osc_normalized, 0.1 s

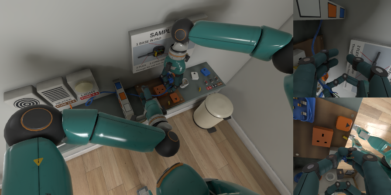R 481 -140 120, -25 11 -96, -90 -39 19, 0, tips 0 -6 143, 12 0 142, -12 10 147. L 478 -23 147, 94 -8 -33, 34 5 94, 16, tips 0 18 145, 12 -15 146, -12 -15 146. Base. Camera 212 94 633, 43 -21 -88, -35 -93 5

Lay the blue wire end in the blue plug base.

[0.000, 0.000, 0.000, 0.000, 0.000, 0.000, 1.00, 0.000, 0.000, 0.000, 0.000, 0.000, 0.000, 0.000, 0.000, 0.000, -0.054, -0.113, -0.046, 0.019, -0.111, 0.025, 0.72, 0.000, 0.000, 0.000, 0.000, 0.000, 0.000, 0.000, 0.000, 0.000, 0.000, 0.000, 0.000]
